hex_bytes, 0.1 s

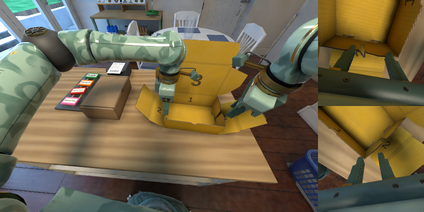R 240 271 207, -4 98 19, 65 -12 75, 31. L 32 335 278, 0 100 -9, -16 -9 -98, 64. Base. Camera 421, 0 77 63, 100 0 0

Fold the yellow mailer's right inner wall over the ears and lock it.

75A8DA7FD7B085A9A9B8880080080080080080068D800800800
